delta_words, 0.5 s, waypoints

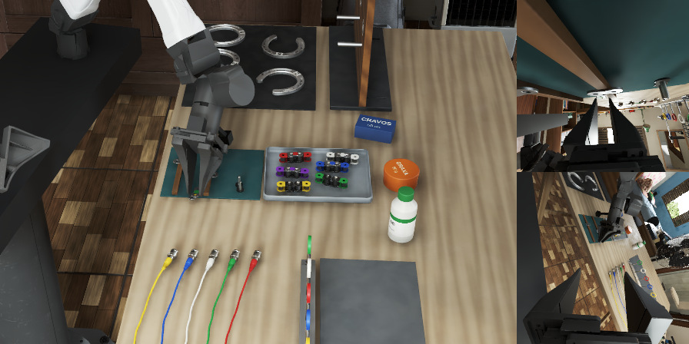R -362 809 1118, 78 52 35, 63 -61 -49, 75. L -114 986 1233, -21 64 -74, 96 -1 -28, 20. Camera 1004, 0 61 79, 100 0 0

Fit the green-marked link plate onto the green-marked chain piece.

R right 0 L left 1 down 1 away 1 ccw 1
